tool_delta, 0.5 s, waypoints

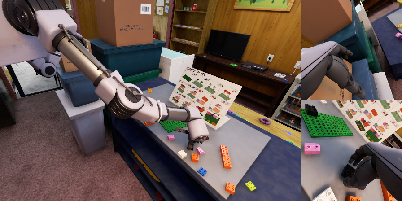R 251 606 542, 0 100 0, 48 0 88, 43, tips 15 17 124, 23 76 125, 5 75 125, -11 40 65, -27 37 59. L -511 289 1123, 0 100 0, -52 0 -85, 96, tips 15 12 123, 26 -105 124, 5 -106 125, -16 -106 122, -40 -102 103. Base. Camera 642, 3 53 84, 100 -5 0

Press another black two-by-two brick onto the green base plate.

R499499503500500500485t500506500i499490500m500490500r500500500l500500500 L500500501 B500500500
